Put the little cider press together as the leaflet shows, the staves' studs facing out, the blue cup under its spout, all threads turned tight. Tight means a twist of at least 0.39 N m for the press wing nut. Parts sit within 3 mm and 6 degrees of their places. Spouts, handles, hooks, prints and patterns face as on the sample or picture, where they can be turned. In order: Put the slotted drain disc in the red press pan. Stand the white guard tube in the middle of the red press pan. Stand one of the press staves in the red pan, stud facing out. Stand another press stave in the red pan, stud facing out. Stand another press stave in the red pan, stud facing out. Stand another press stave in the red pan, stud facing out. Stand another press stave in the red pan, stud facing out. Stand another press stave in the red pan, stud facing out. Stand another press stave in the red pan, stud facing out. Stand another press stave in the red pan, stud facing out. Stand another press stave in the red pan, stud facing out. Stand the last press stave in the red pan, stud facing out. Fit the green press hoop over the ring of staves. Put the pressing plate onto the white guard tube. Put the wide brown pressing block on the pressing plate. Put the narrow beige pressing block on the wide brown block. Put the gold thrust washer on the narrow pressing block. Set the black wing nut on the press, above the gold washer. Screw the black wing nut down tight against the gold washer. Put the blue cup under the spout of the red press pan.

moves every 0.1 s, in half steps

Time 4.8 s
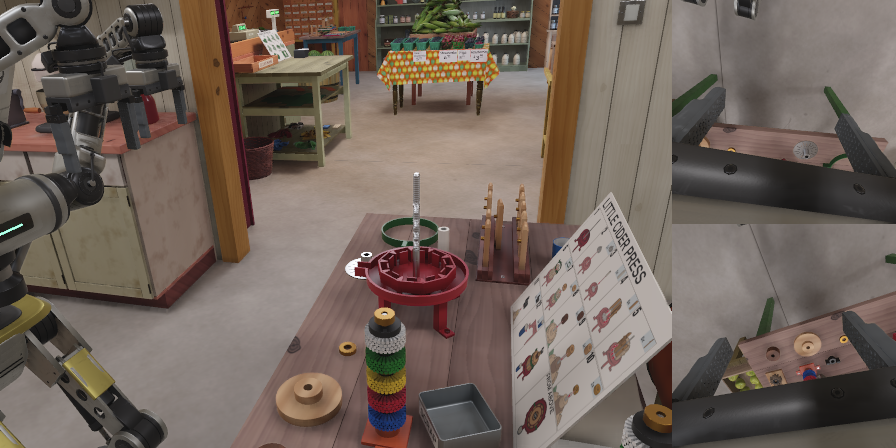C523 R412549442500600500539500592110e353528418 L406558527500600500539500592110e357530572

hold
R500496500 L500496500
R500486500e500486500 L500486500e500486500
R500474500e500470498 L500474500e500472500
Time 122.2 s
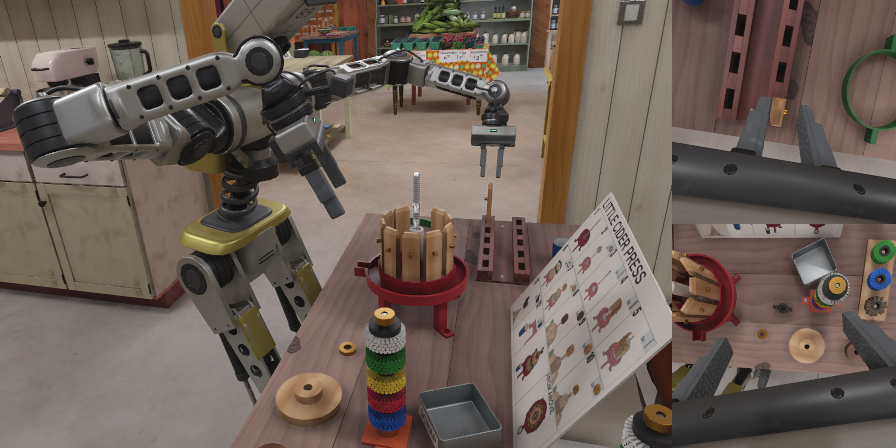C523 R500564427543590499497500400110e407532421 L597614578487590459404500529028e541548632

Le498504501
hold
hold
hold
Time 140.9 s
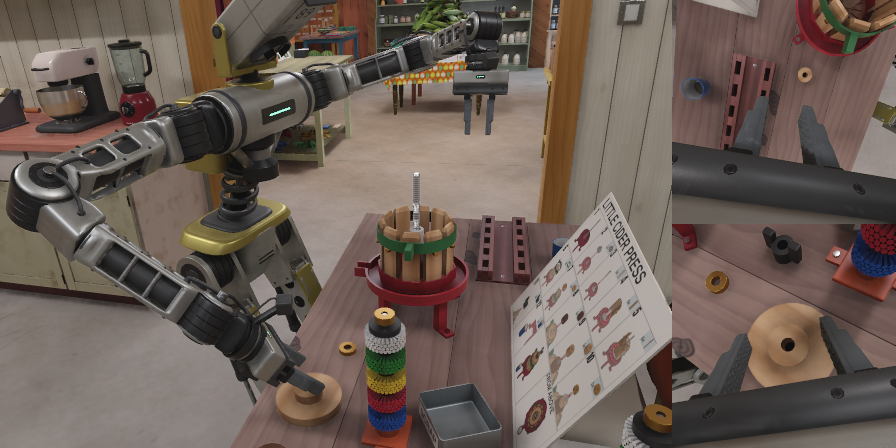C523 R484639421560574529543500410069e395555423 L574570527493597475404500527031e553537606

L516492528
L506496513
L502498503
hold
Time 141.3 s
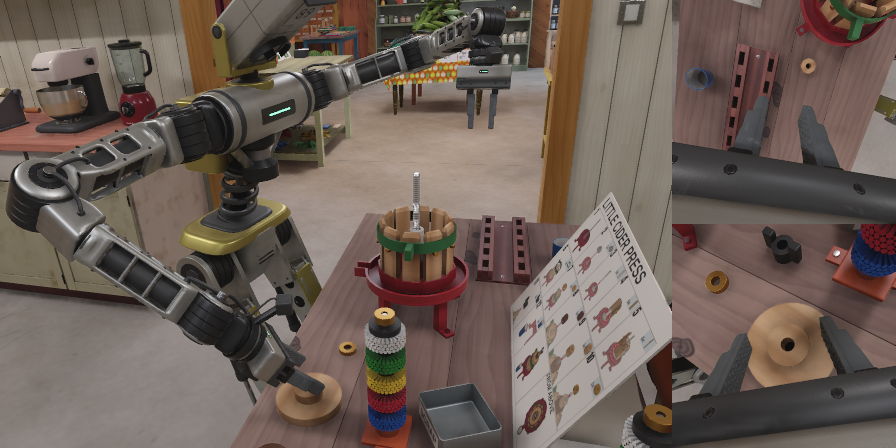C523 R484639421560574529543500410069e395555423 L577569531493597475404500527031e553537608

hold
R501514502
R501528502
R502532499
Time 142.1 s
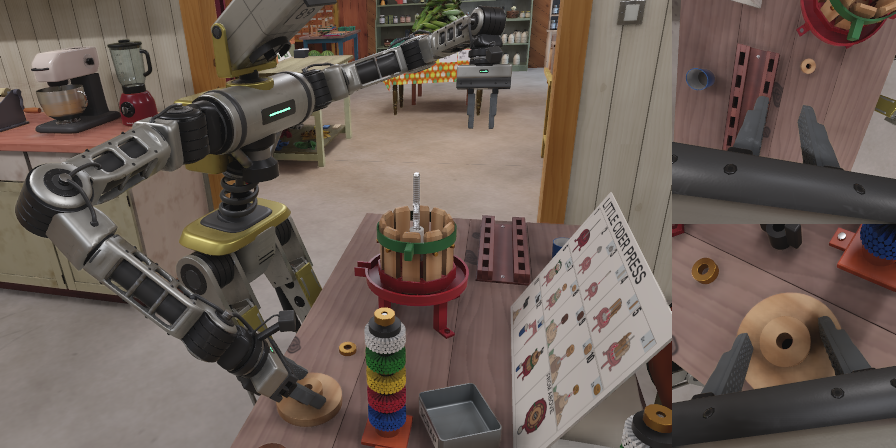C523 R484647422560574529543500410051e400556421 L577569531493597475404500527031e553537608

hold
hold
hold
R500500500499500498493
R500498500499500498504
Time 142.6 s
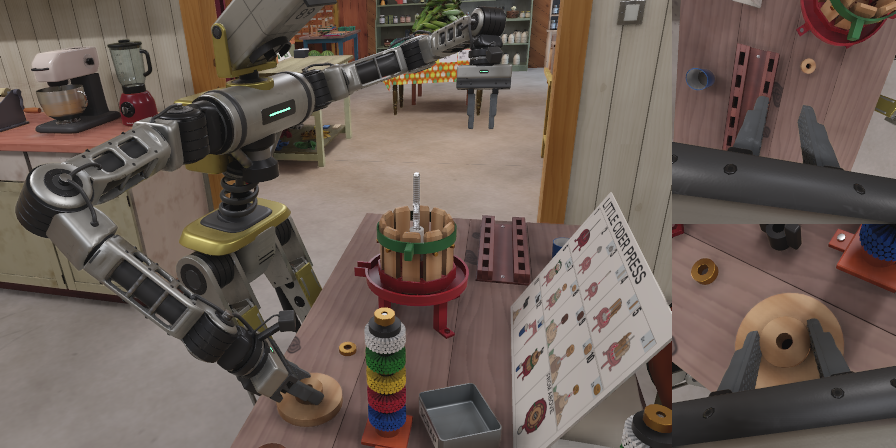C523 R484647422561574529543500410046e400557421 L577569531493597475404500527031e553537608

R500488500500500500500
R501474502
R510454512
R519436526
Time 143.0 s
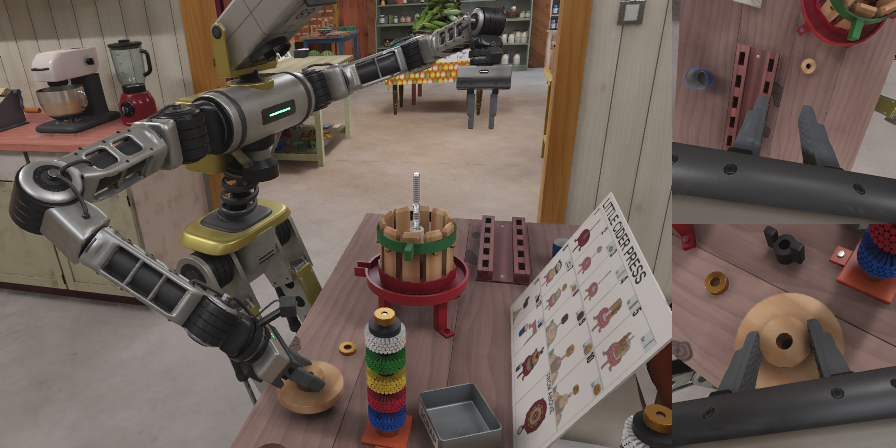C523 R485639423561574529543500410046e397556422 L577569531493597475404500527031e553537608

R532422539
R542414549
R545408554
R546406556
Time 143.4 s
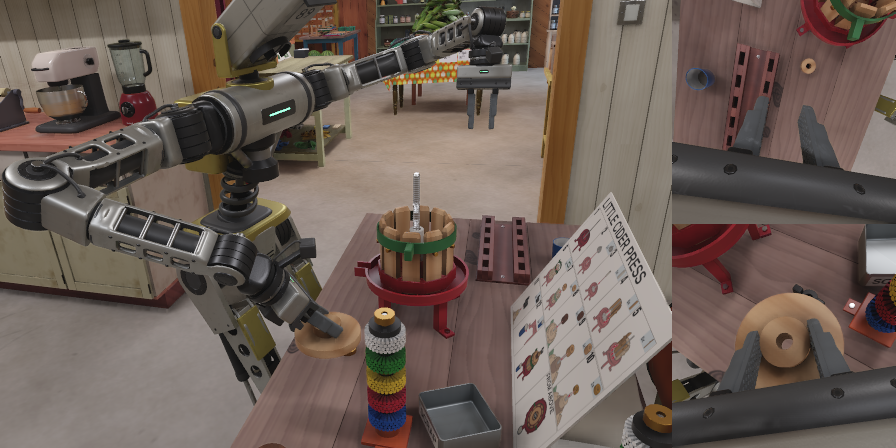C523 R493622433561574528543499410046e393555424 L577569531493597475404500527031e553537608

R547406558
R547408558
R547408558
R547408558
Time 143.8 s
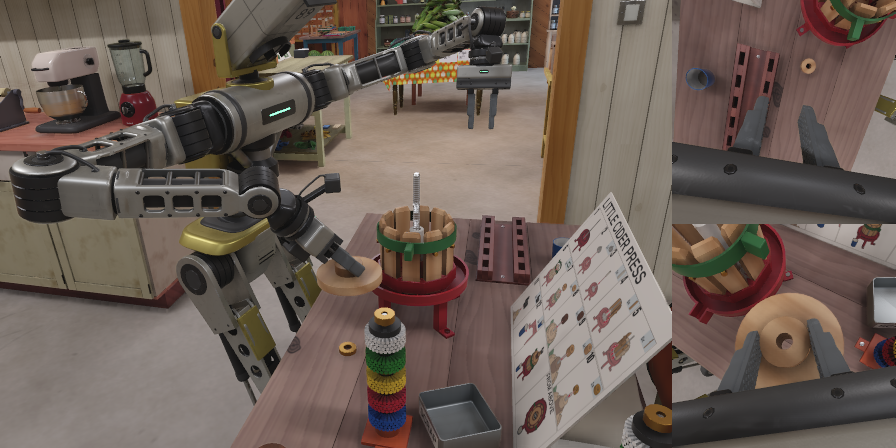C523 R505599447560574529543500410046e399552421 L577569531493597475404500527031e553537608

R546406556
R546406556
R547408558
R550410558
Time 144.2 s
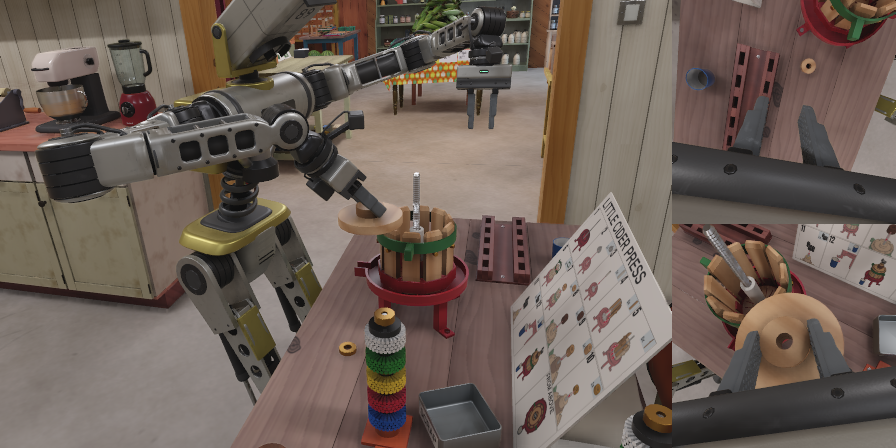C523 R515579460560574529543500410046e413544418 L577569531493597475404500527031e553537608

R552414562
R555422567
R562440574e592438517
R566462579
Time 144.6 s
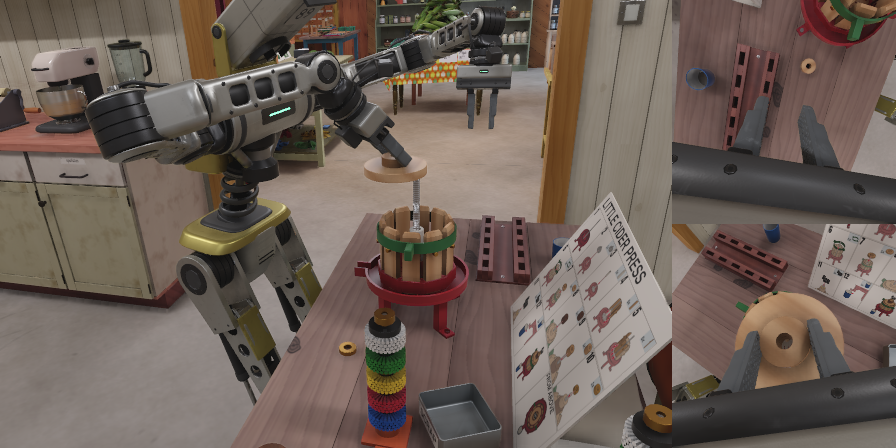C523 R526565473560574529543500410046e432531419 L577569531493597476404500527031e553537608

R558486572
R547504558
R527518530
R509524511
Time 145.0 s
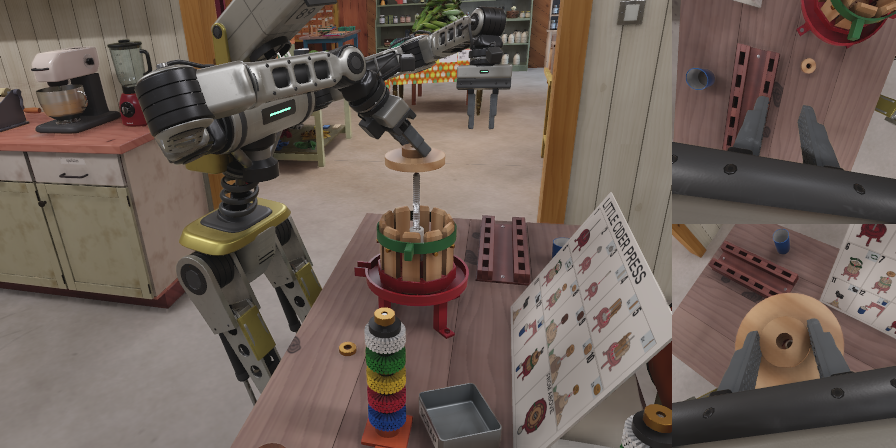C523 R537565486560574529543500410046e448526424 L577569531493597475404500527031e553537608

R501516502
hold
R499500498
hold
R499500498
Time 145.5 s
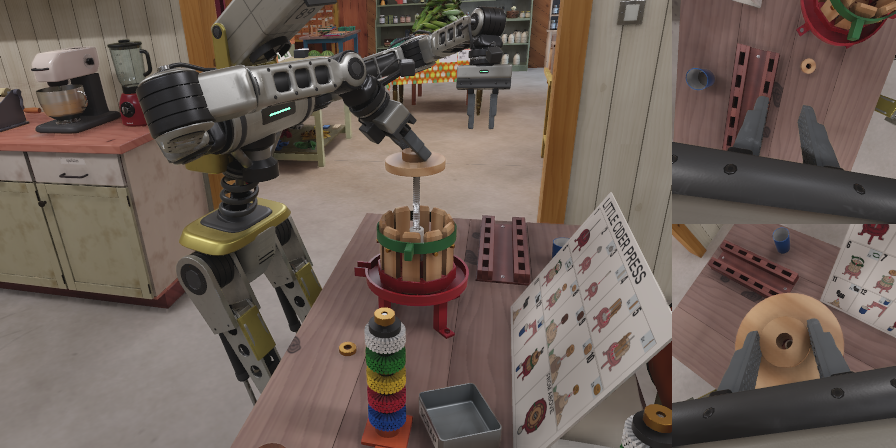C523 R537567486561574529543500410046e448527424 L577569531493597475404500527031e553537608

R502508499
R504516500
R503518501
R501518502
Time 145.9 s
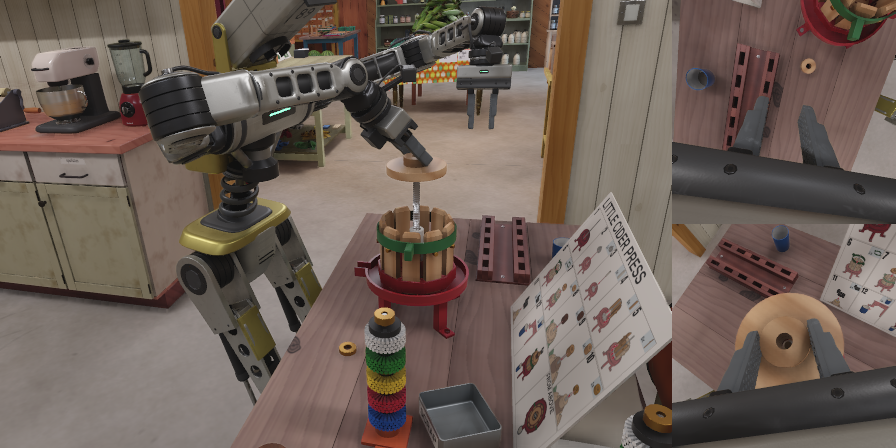C523 R537570486561574529543500410046e449528423 L577569531493597475404500527031e553537608

R500518500
R498516501
R500510500
hold
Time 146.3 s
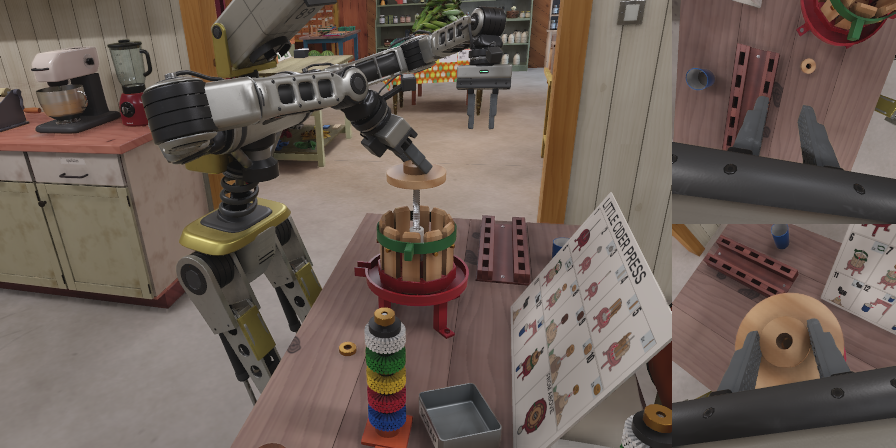C523 R537573486561574529543500410046e449529423 L577569531493597475404500527031e553537608

hold
hold
R500512500
R500530500e502504499
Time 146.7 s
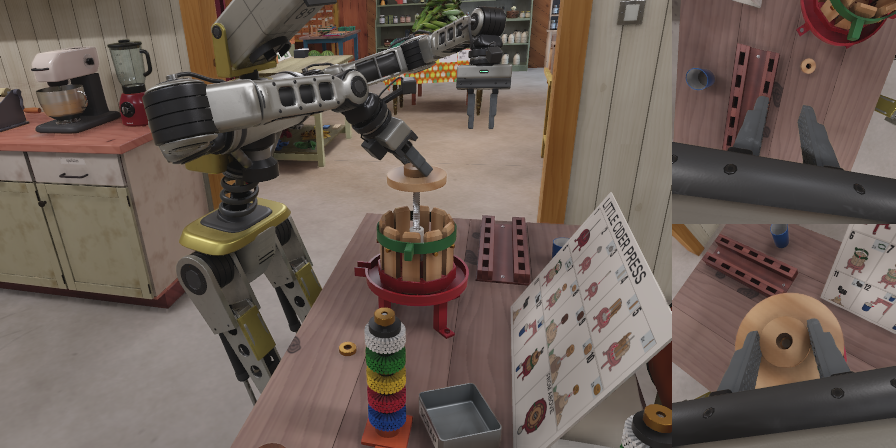C523 R537575486561574529543500410046e449530423 L577569531493597475404500527031e553537608

R500554500
R500570500
R500580500
R500578500
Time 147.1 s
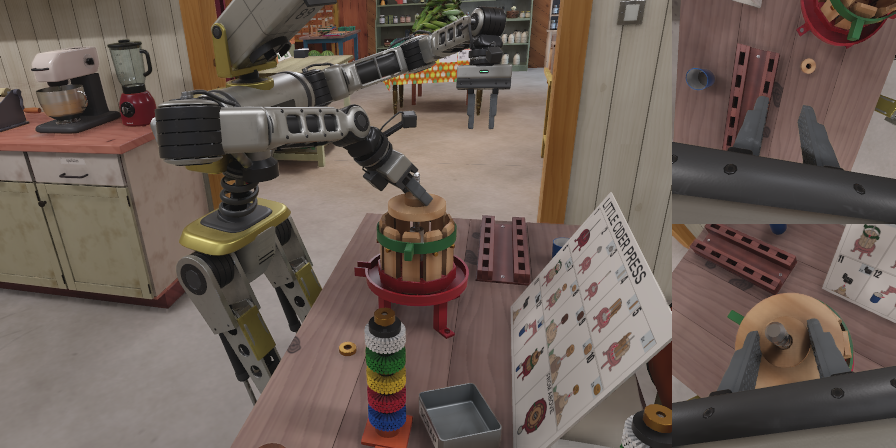C523 R538591486561574529543500410046e452535422 L577569531493597475404500527031e553537608

R497560499
R498538501e507514500
R500522500
R500510500
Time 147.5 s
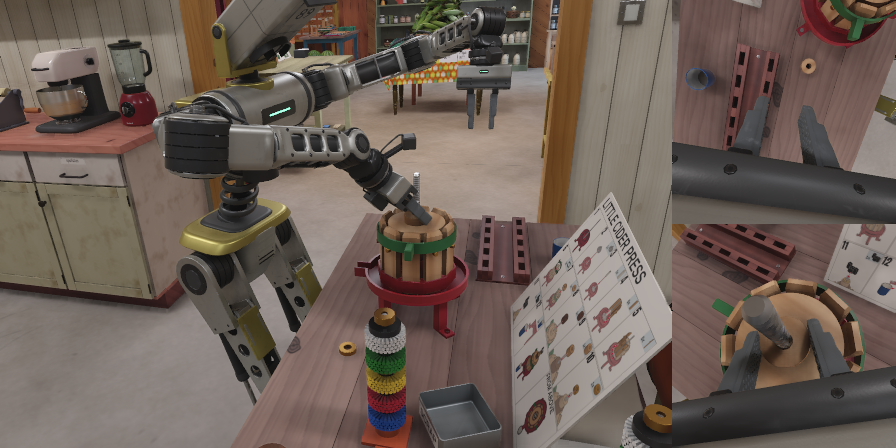C523 R538599486561574529543500410046e453540422 L577569531493597475404500527031e553537608

hold
R499504498498500501518
hold
hold
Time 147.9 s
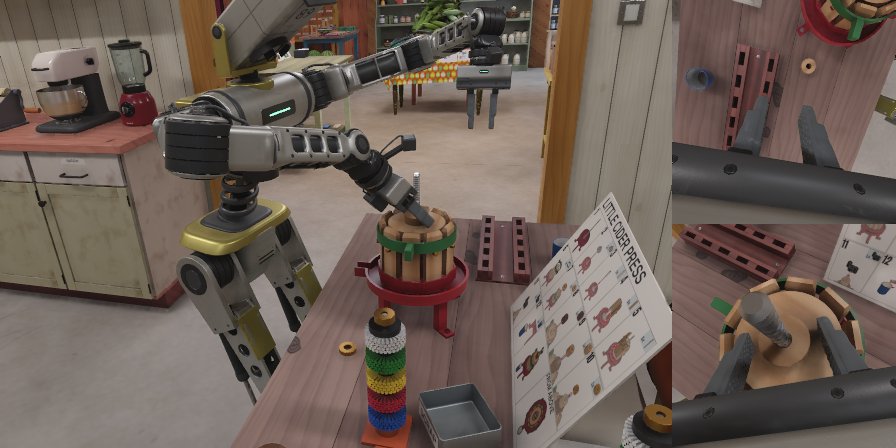C523 R537599486560574529543500410064e453540422 L577569531493597475404500527031e553537608

hold
R499498498
R492490495
R483482489
R469474470
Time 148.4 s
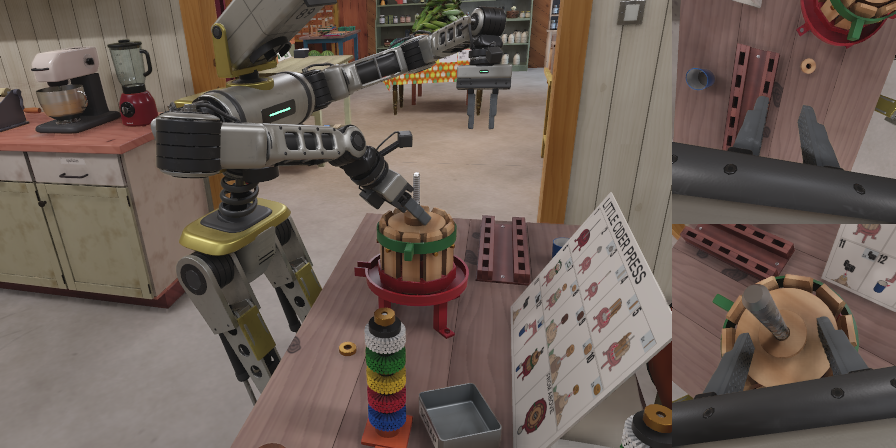C523 R535596484560574529543500410064e451539421 L577569531493597475404500527031e553537608

R455472448498500504509
R443476423497500507500
R438486404497500509508e396504486
R435502399497500509500
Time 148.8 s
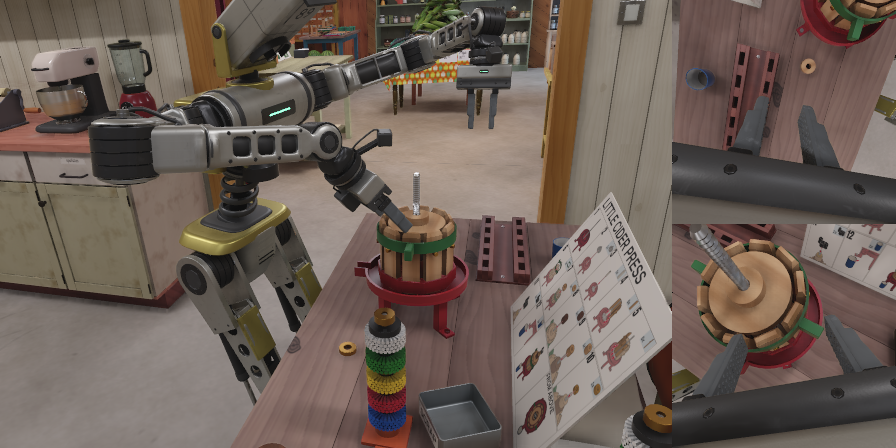C523 R524592468557577527543500410078e431539417 L577569531493597475404500527031e553537608

R435516399497500509500
R435534399495500510500
R439546402495500510500
R441554405495500510500
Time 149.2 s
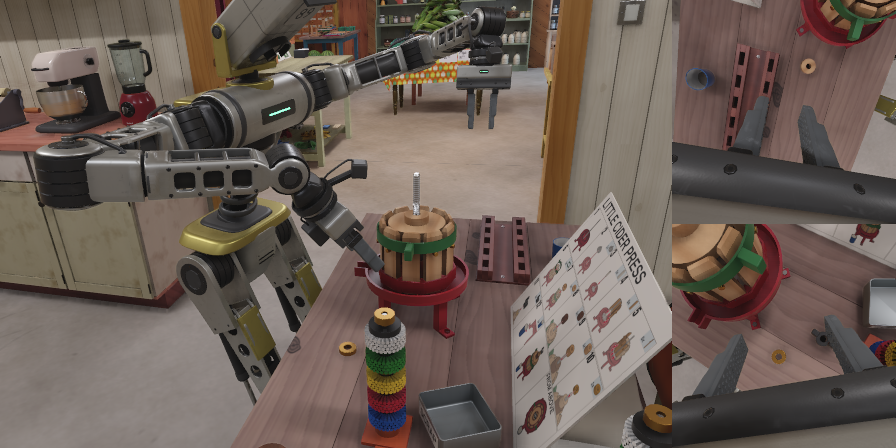C523 R508600444551582524543500410078e411546418 L577569531493597475404500527031e553537608

R441560405495500510500
R442562407494500509500
R440560408494500509500
R440560408497500509500
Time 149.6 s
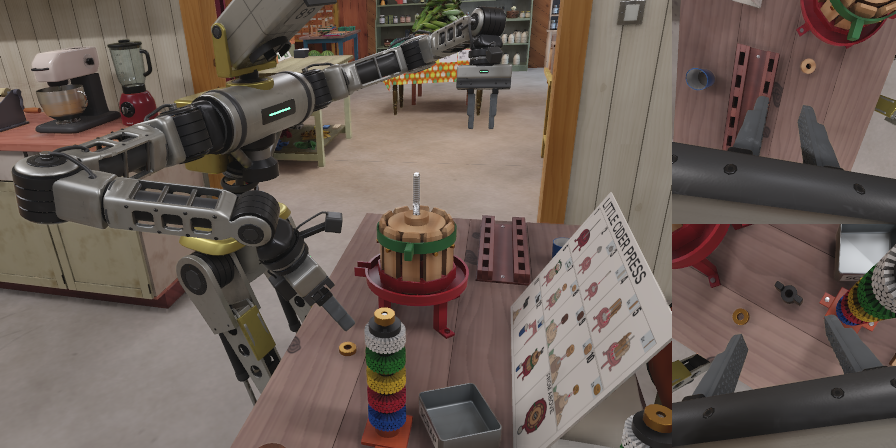C523 R494613423545587521543500410078e400552421 L577569531493597475404500527031e553537608

R440560408497500509500
R440560408494500509500
R443560408494500509500
R443560408495500510500
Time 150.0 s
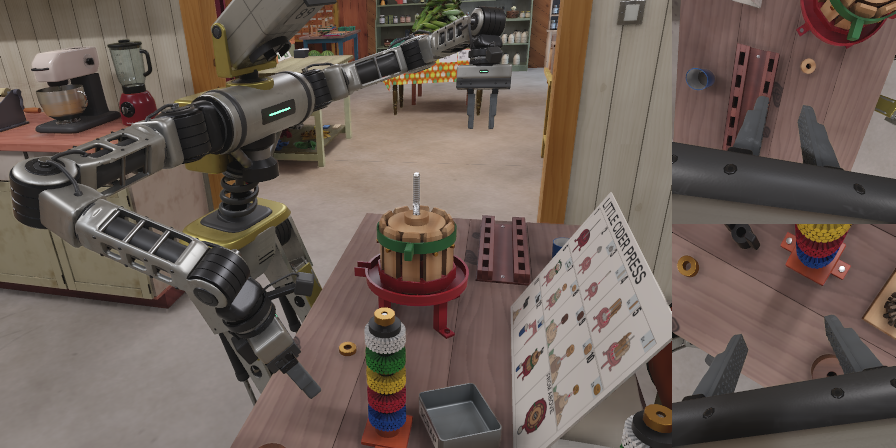C523 R481627403539590519543500410078e398554422 L577569531493597475404500527031e553537608

R445558412497500509500e520500490
R451552424495500508500e524500489
R461546440494500506500e524502489
R476538463
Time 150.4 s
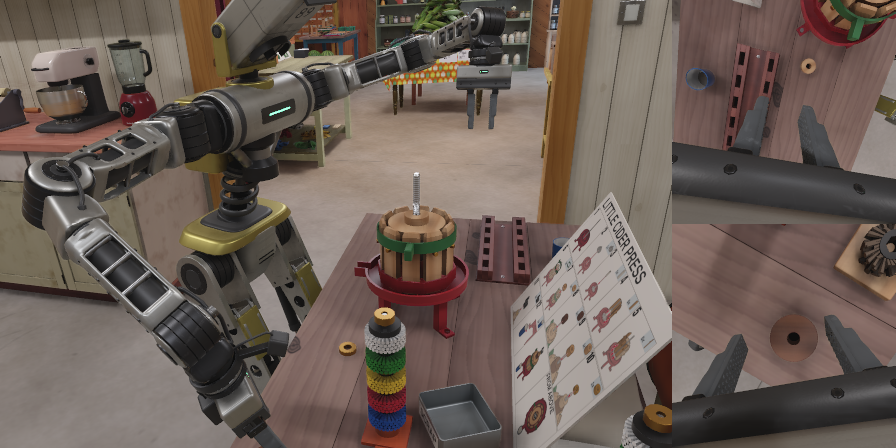C523 R471638387534592516543500410078e403554420 L577569531493597475404500527031e553537608

R491528482
R497516495
R499506498
hold
hold
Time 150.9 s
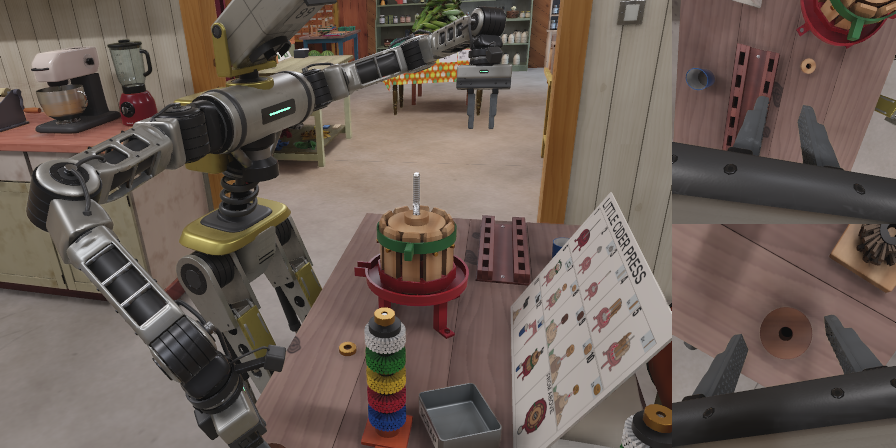C523 R471641386534593516543500410078e405555419 L577569531493597475404500527031e553537608

R503518501
R504536502
R503542501
R500538500
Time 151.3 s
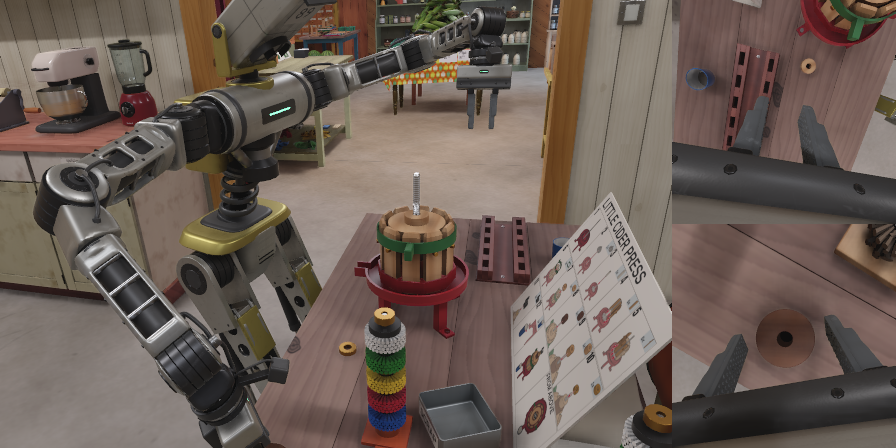C523 R471647386534593516543500410078e408556418 L577569531493597475404500527031e553537608

R500526500
R500510500500500500474
hold
hold
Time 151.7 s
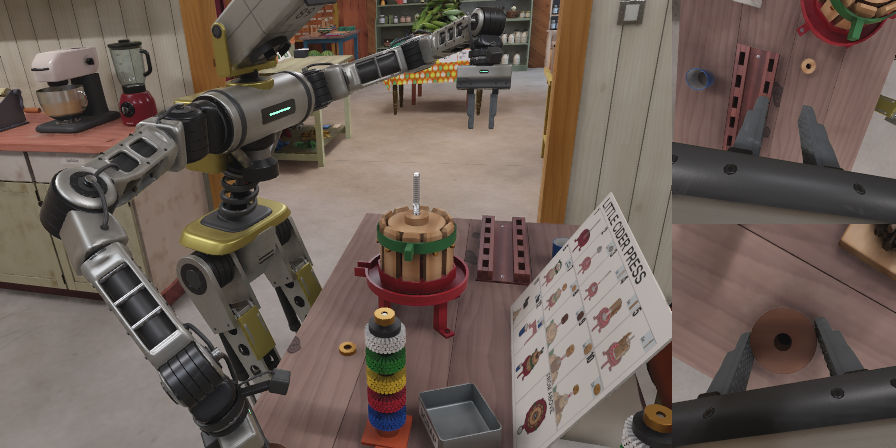C523 R471651386534593516543500410055e410558418 L577569531493597475404500527031e553537608

R500500500
hold
R500500500500500500495
R500498500
R500486500
R502472503
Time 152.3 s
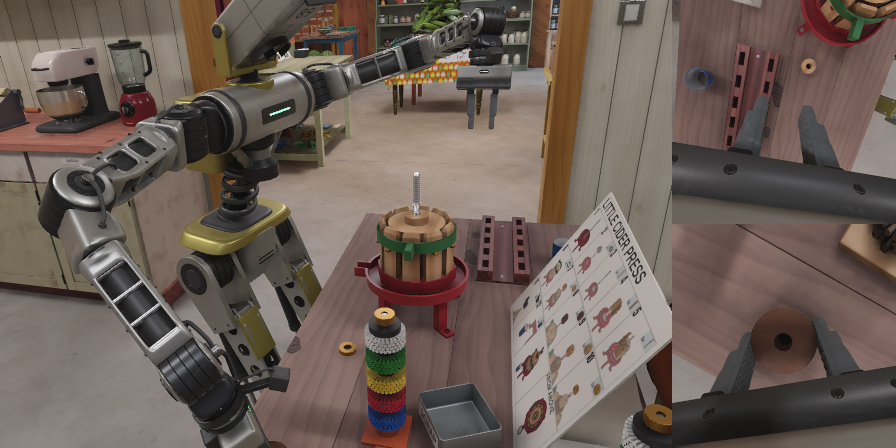C523 R471649386534593516543500410055e409557418 L577569531493597475404500527031e553537608

R513454520
R526440540
R539430560
R548424574
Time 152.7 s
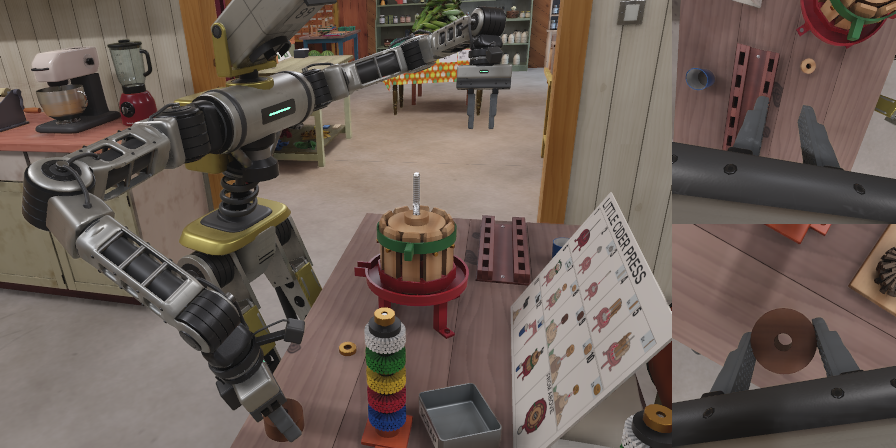C523 R478635397534593516543499410055e403554420 L577569531493597475404500527031e553537608

R554422579
R555420581501500502500
R552420581
R552422581
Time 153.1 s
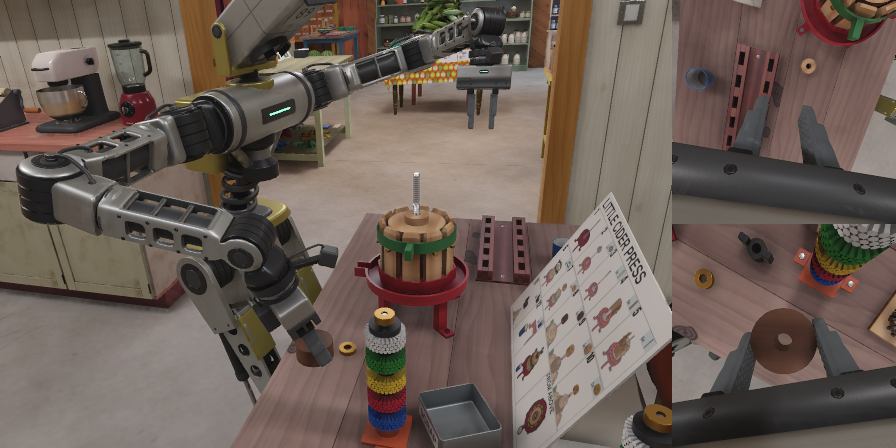C523 R490617415534593516543500410055e401552420 L577569531493597475404500527031e553537608

R553422582
R553422582
R554426584e550468489
R555430586e560460490
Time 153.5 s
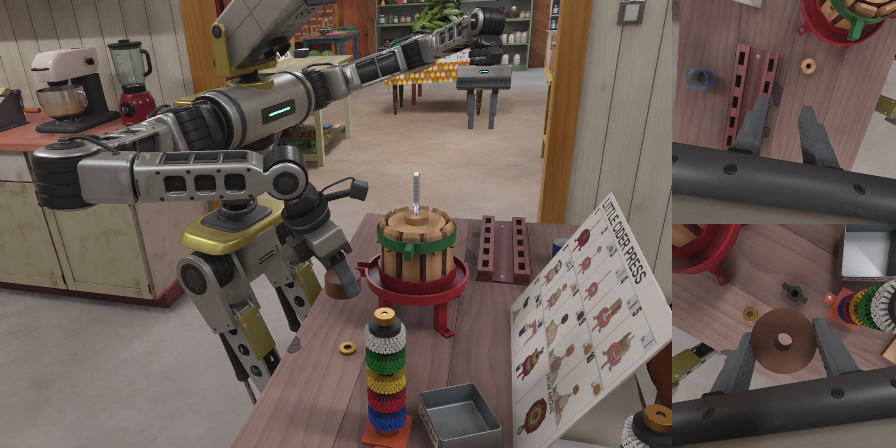C523 R502600433534593516543500410055e410547418 L577569531493597476404500527031e553537608

R557432587e567458493
R558434589e574456497
R560438590e583454503
R563442593e589450512
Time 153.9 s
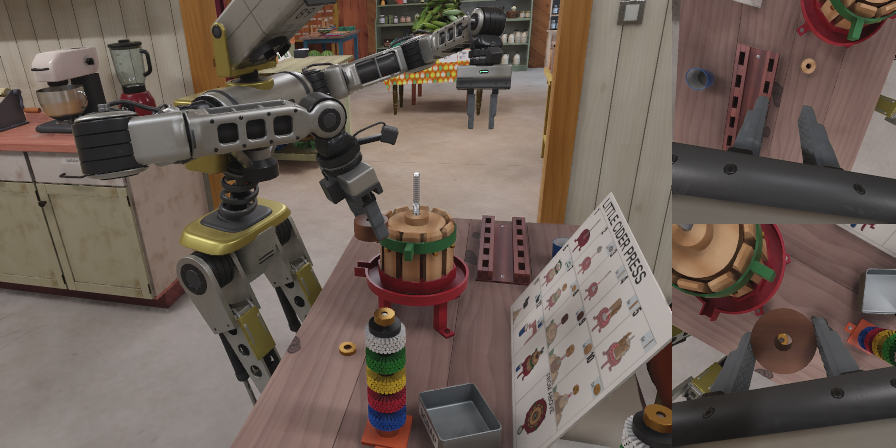C523 R515586453533593516543500410055e427537417 L577569531493597476404500527031e553537608

R563444593e590448521
R560444592e591448529
R560442592e589450538
R559446591e584454545
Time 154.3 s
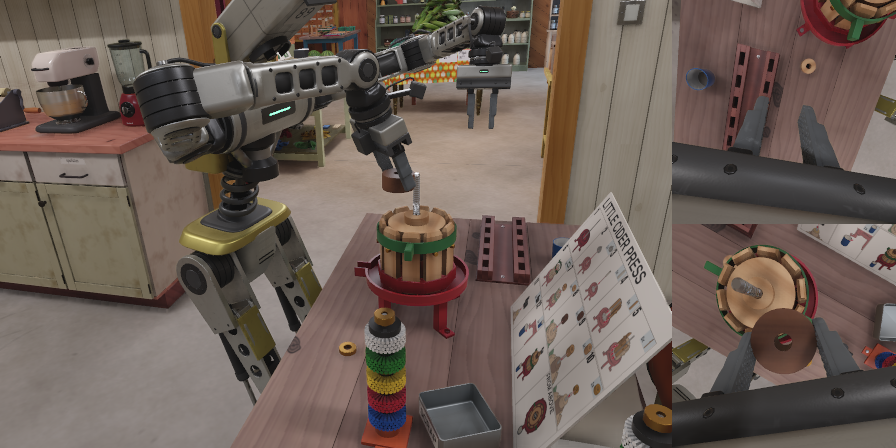C523 R528574474533593516543500410055e447525424 L577569531493597475404500527031e553537608

R552456581
R542468565
R525494539
R511516514
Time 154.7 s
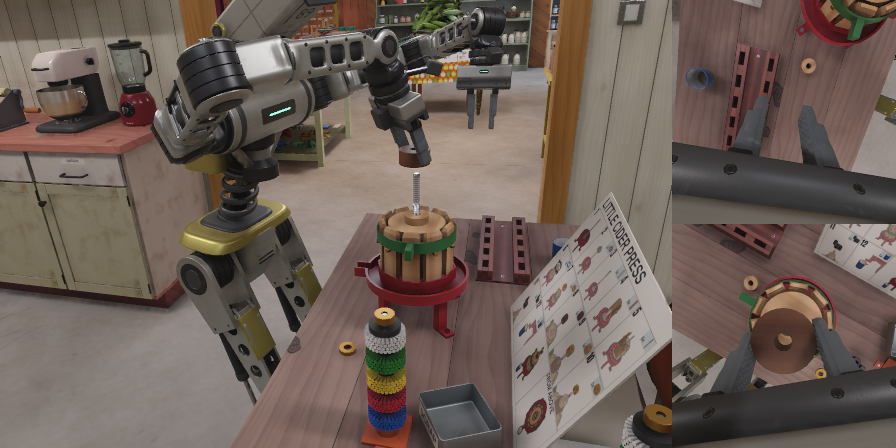C523 R536569485533593516543500410055e460519432 L577569531493597475404500527031e553537608

R503516501
R500506500
hold
hold
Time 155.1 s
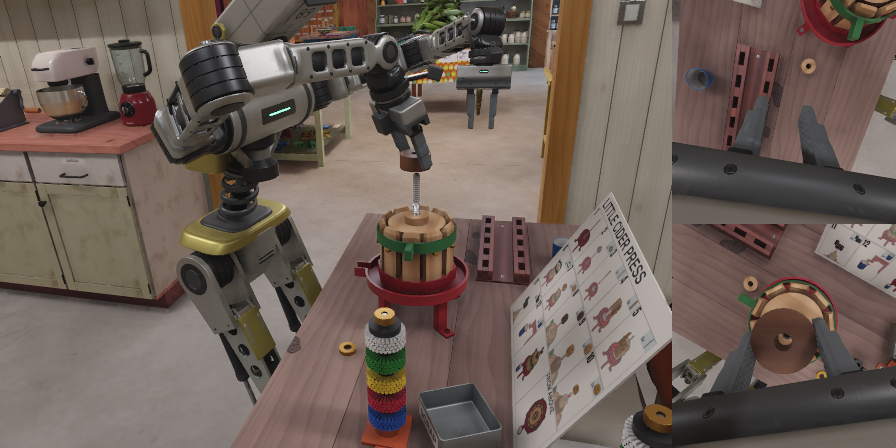C523 R536571486534593516543500410055e461520432 L577569531493597475404500527031e553537608

R502508499
R504514500
R503518501
R500520500
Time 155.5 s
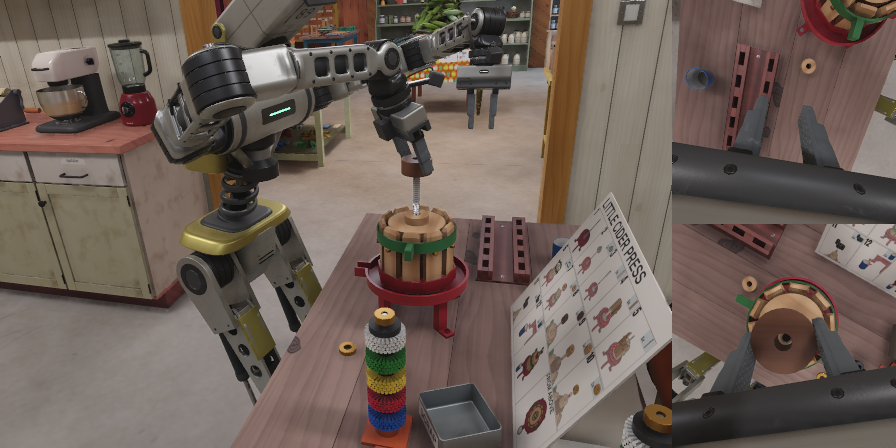C523 R537574486534593516543500410055e462521432 L577569531493597475404500527031e553537608

R499520498
R500516500
R500508500
hold
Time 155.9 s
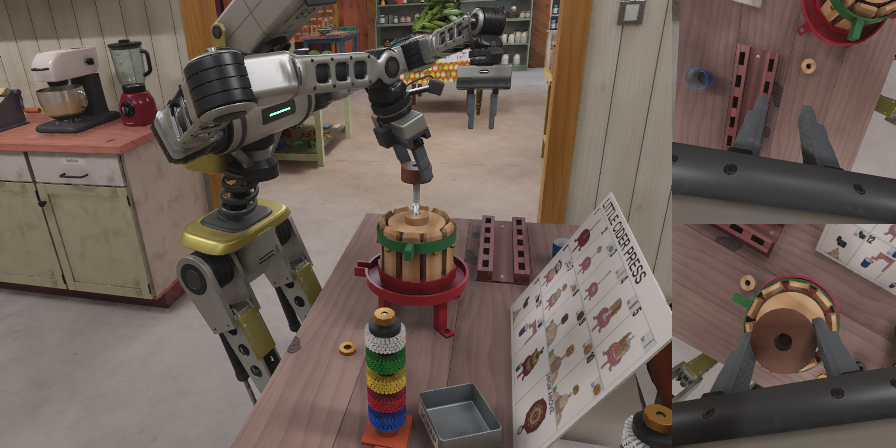C523 R537577486534593516543500410055e462523432 L577569531493597475404500527031e553537608

R500500500
hold
R500502500 L500502500
R500510500 L496512498
R500520500 L491526497498500501506
R500536500 L484550494
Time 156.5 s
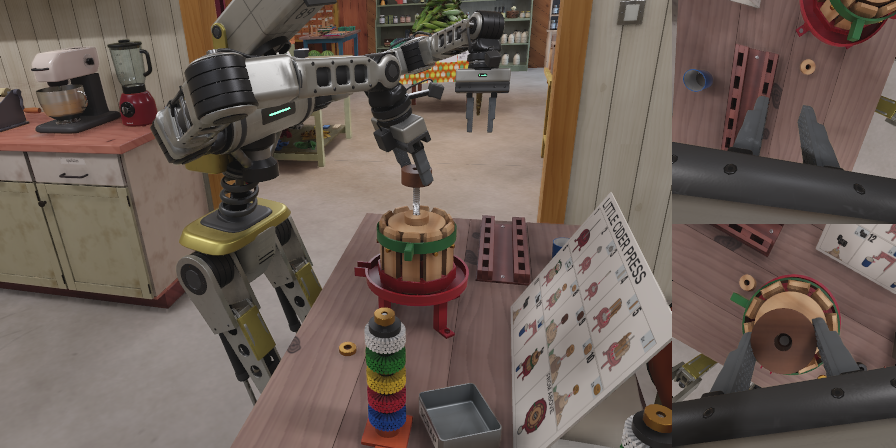C523 R537579486534593516543500410055e462524431 L575572531493597475404500527037e553538609

R500550500 L479570490496500500505
R500556500e508516497 L471590485494502502500
R500552500499500498500e509516499 L465606482494502502506
R500540500e506512498 L463612483494500502500
